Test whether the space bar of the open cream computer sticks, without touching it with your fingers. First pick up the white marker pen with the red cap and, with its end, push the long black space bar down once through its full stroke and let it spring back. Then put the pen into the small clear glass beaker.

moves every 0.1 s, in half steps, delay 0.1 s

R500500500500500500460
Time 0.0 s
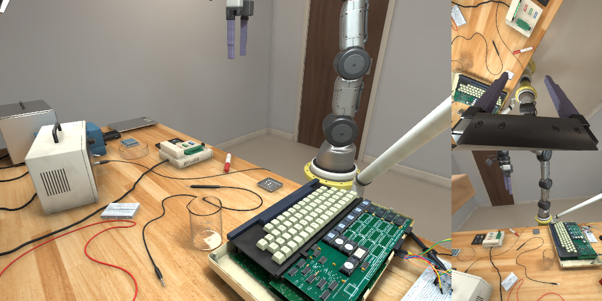C523 R510507454498600506542495591080e579465433

R495510489500502500500
R486524473503506500500
R479546464510516500500
R476568460516530501500
R478582462522542504500
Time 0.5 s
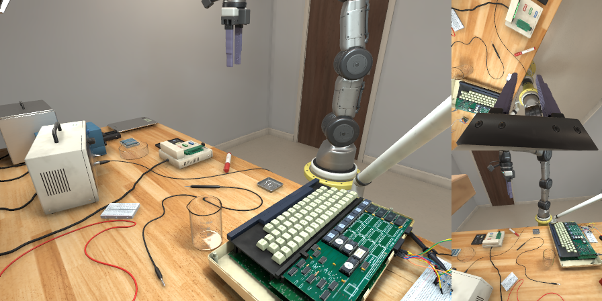C523 R507515448499599511550491586040e579466432

R480590462527548507500
R483594466527548510500
R485596469527548513500
R486598473528550515500
R488600477528548519500
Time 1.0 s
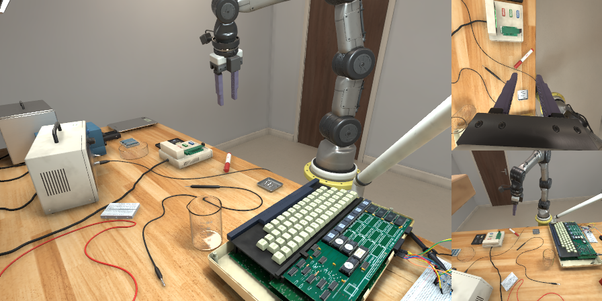C523 R502540438501593537582478552040e573467429

R490600480528546522500
R493600483528546522500
R493600490529544523500
R495602496530542528500
R496598505525534524500
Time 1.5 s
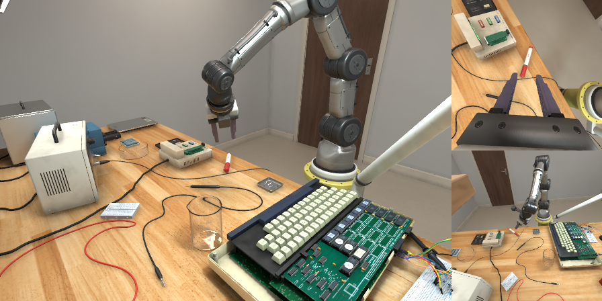C523 R499568434504580560599489508040e554475420

R498590511516524518500
R501574514508512511500
R502556516
R501532512
R501512504
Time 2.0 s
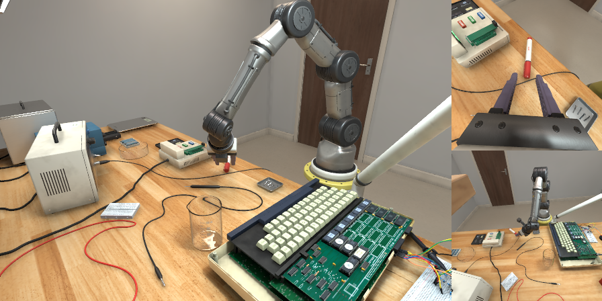C523 R499588438505573568600500493040e540486412

hold
hold
R502512513500502500500
R504526526
R504528526
R502522520497500500500
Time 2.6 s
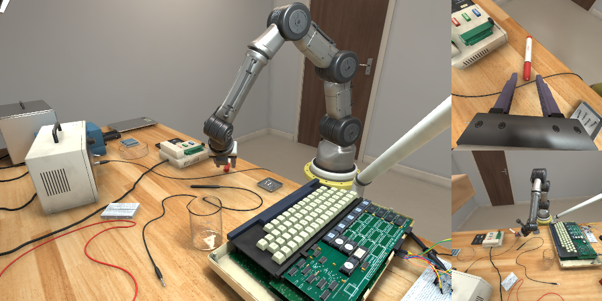C523 R500592441506573568600500492040e537488413

R502516516
R501512512500500500500
R500508507
hold
hold
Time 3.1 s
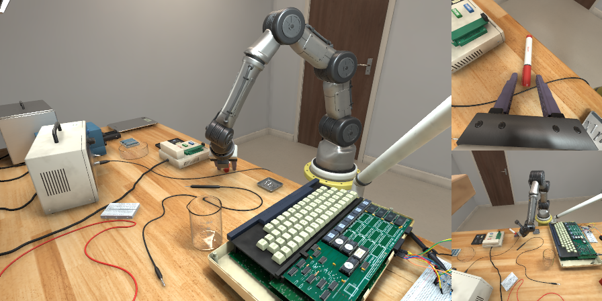C523 R500596445506573568600500492040e535489415

R500498500500500500460
hold
R500500500
hold
hold
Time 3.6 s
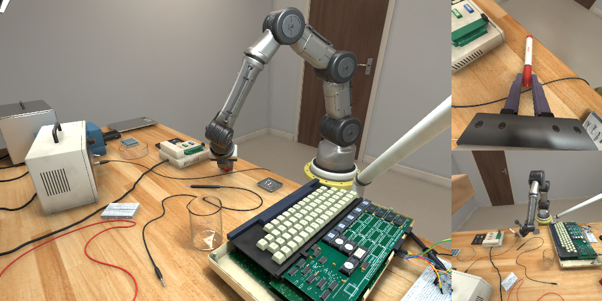C523 R500596445506573568600500492019e535489415

hold
R500482497
R499460496
R500444490495500504500
R501436484490502510500
R502434479482504516500
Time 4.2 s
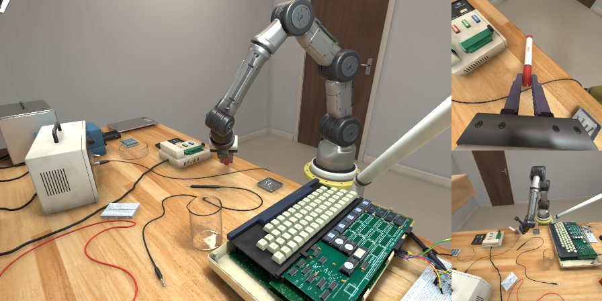C523 R500587443504575566600502492019e540485416

R503436470475506520500
R504438465472506523500
R505442459468506523500
R507446455466508522500
R509448451466510522500
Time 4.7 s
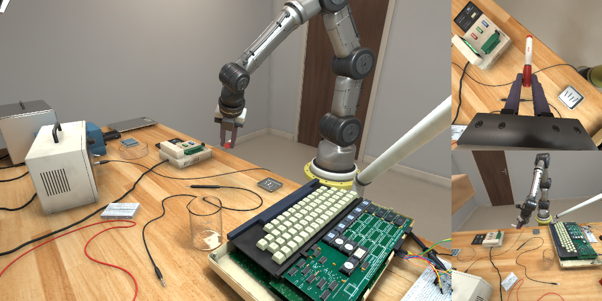C523 R501570434490589544597519483019e562473424

R509450447465510520500
R513454446464510518500
R516458444464508518500
R518462443463508517500
R520464442462510515500
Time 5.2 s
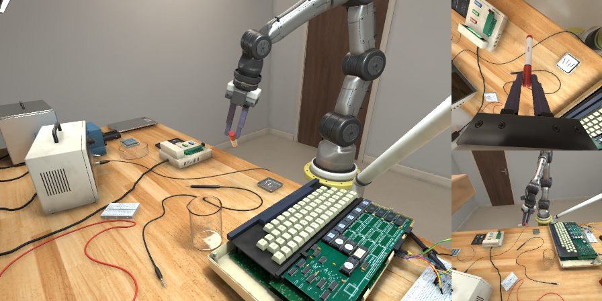C523 R505557419475596514590528467019e583468430

R524468441461510514500
R527470441461510514500
R530472442461508511500
R531474441460508509500
R534478441460508509500
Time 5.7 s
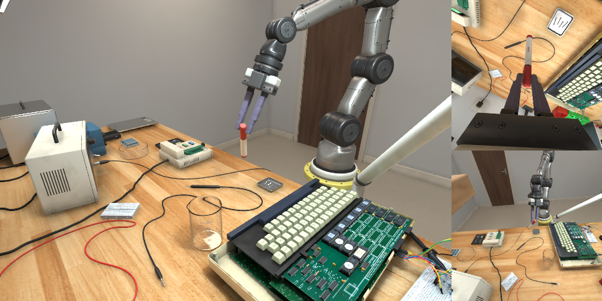C523 R512549403463591482583523449019e600469436

R538482440460508506500
R541486441460506506500
R542490442459506505500
R545494443461504504500
R549500445470502502500
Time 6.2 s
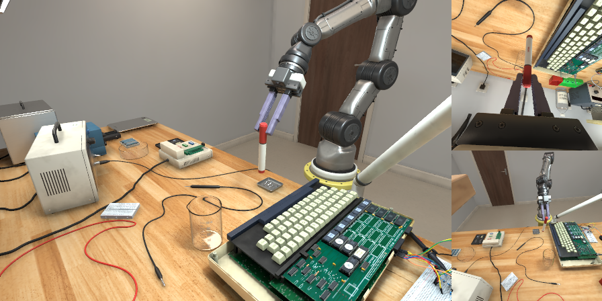C523 R523545387455576453577506437019e614474443

R550510447481502501500
R543518454490502500500
R535524460
R523522471e464496521
R514516482
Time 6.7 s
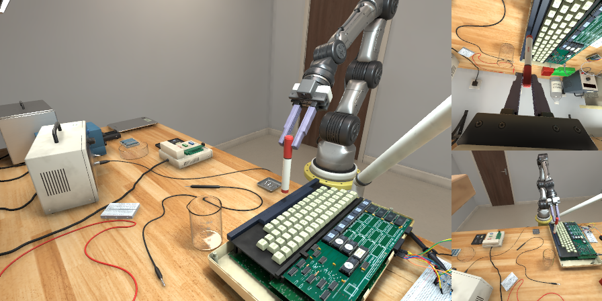C523 R534549374454569444577500436019e611476456

R507510490
R502504496
hold
hold
R502510503497498500500
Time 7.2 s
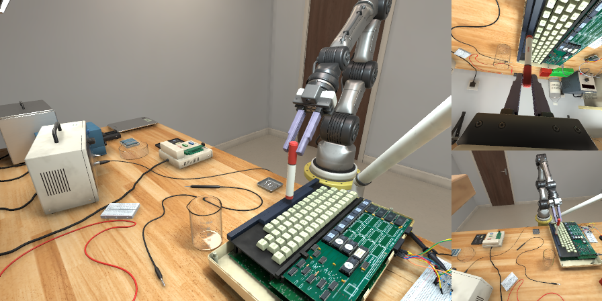C523 R536551372454569444577499436019e607476457

R502518506496498501500
R501516504e506514501
R498512501e498510501
R500510500e497506500
R500510500e496502498
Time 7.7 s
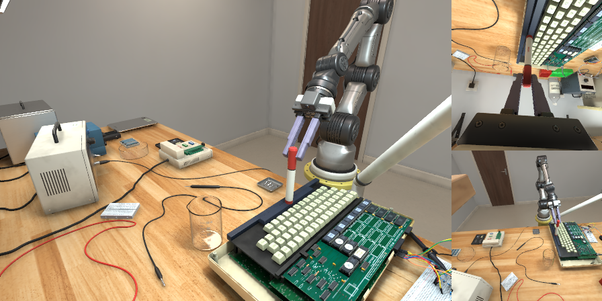C523 R536554373454568443577498436019e609478457

Re497500500
hold
hold
R500488500
R497470500
R485452493502502499500
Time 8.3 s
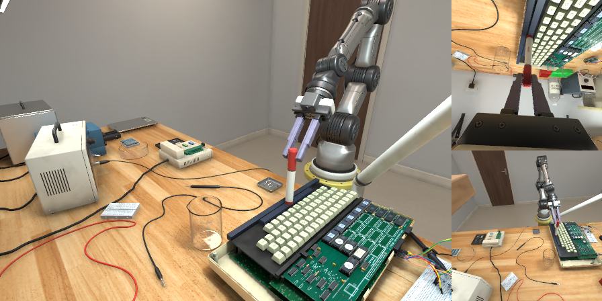C523 R536554373454568443577498436019e609478457

R472444485503504498500
R451444476505506494500
R429448467509510491500
R414460463510512490500
R409470462510514490500
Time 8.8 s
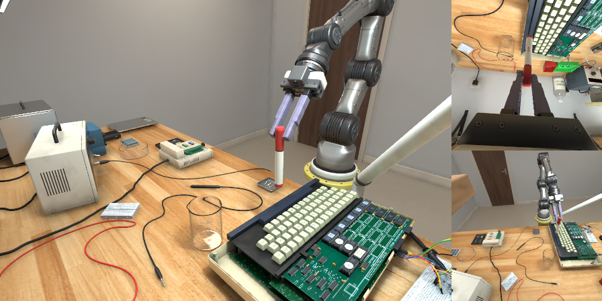C523 R525540368455573448574498433019e604473449

R404482463509514489500
R401492465510514490500
R399498466510514490500
R402506470510514490500
R408514475508512494500
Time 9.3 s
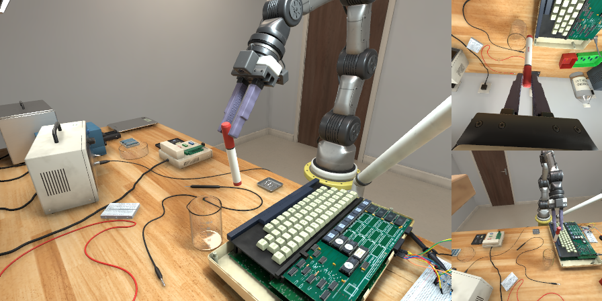C523 R499535358458582462564497423019e580468427

R417520481506510495500
R437524488
R460524492
R480514497
R494504499
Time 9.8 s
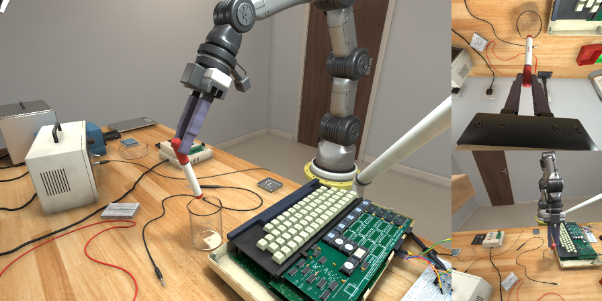C523 R479541353459586469559499419019e563472415

hold
hold
R507520503
R513540508
R514552509
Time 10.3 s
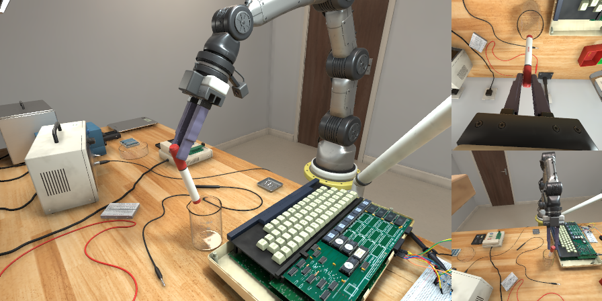C523 R479545354459586469559499419019e562472415

R514556509
R515562511
R514560512
R513556511
R511550509
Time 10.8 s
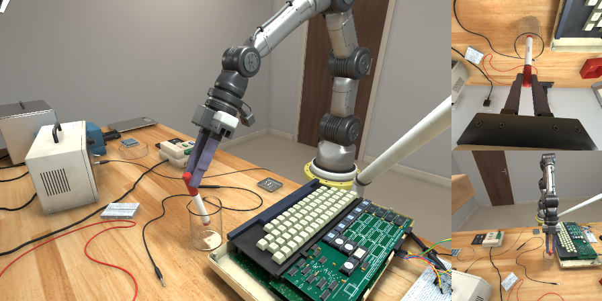C523 R483560357459586469559499419019e562473415

R509538506
R508526504
R505518504
R502512503
R501508502
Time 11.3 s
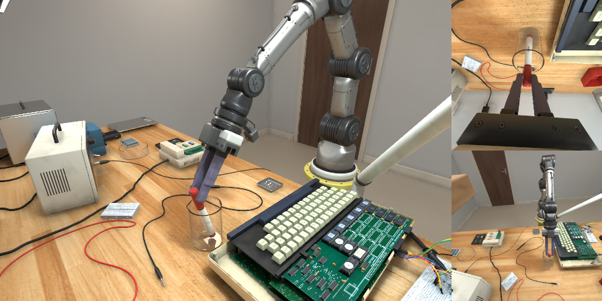C523 R485569358459586469559499419019e561475414

hold
hold
hold
R500500500500500500521
hold
hold
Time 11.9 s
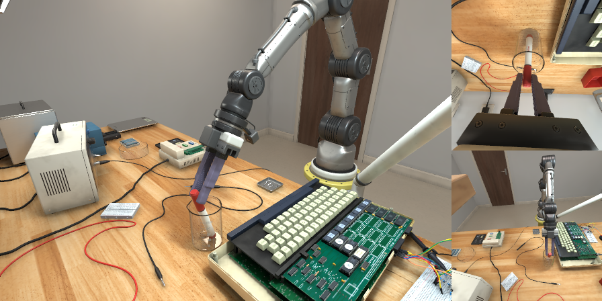C523 R485569358459586469559499419026e561475414

hold
R504488502500500500540
R510468507
R519448513
R527434520
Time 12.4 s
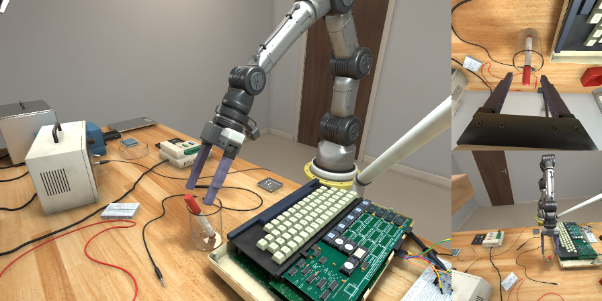C523 R487566359459586469559499419068e563474415

R536432526
R542438531
R542452531
R535464529
R524478520
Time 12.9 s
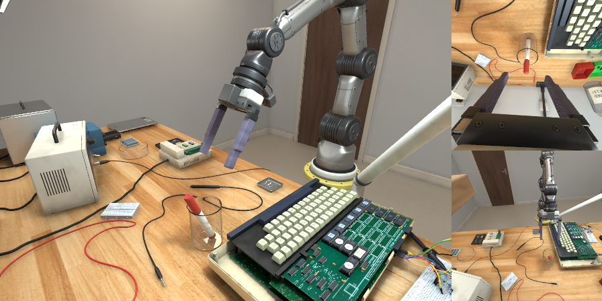C523 R496550366458585469559499419080e577469426

hold
R501498502
R500500500
hold
hold
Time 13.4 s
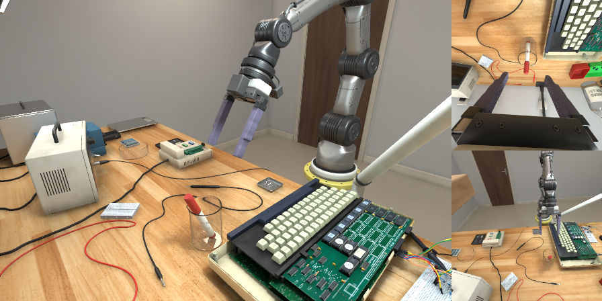C523 R499547369459586469559499419080e581469429

hold
hold
hold
hold
hold
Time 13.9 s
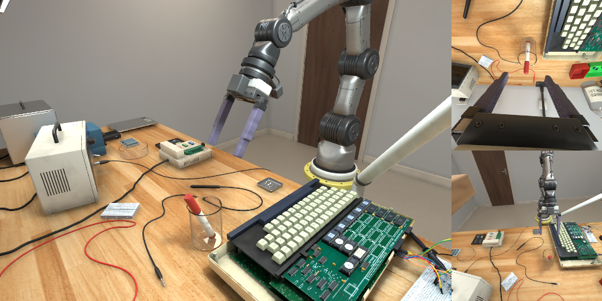C523 R499547369459586469559499419080e581469429

done
